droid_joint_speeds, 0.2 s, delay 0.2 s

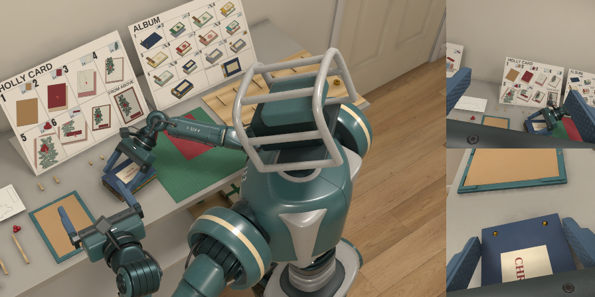R joints 45 2 -33 56 -109 68 -66, 573 62 864, 9 80 -59, 99 -11 0, 94. L joints 8 60 78 138 -76 87 18, 272 359 1327, 93 -35 -7, -35 -94 1, 110. Torso joints 413. Base. Camera -358 760 2287, 40 -52 -75, -78 -62 1

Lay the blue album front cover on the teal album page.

[0.00, -0.01, 0.00, -0.02, 0.00, -0.01, -0.02, 0.24, 0.00, 0.00, 0.00, 0.00, 0.00, 0.00, 0.00, 0.00, 0.000, 0.000, 0.000, 0.00]
